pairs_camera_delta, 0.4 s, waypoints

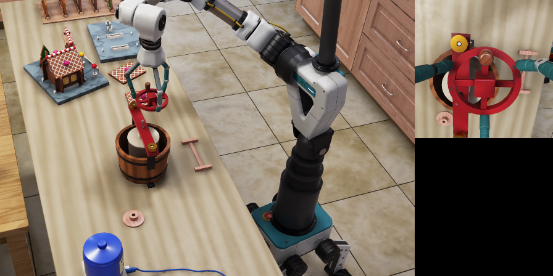R -179 -128 1878, -6 73 68, 99 12 -4, 97, tips 0 -53 198, 47 29 199, -48 29 199. Base. Camera 1435, 6 -73 -68

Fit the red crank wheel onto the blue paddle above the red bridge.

position x=-8 y=+17 z=-20 rotation rx=-0.2 ry=+0.6 rz=+0.9 grip=-15 thumb thumb_x=+0 thumb_y=+36 thumb_z=-6 index index_x=-47 index_y=-29 index_z=-12 middle middle_x=+47 middle_y=-31 middle_z=-12 | base forward=+0 left=+0 turn_left=+0.0
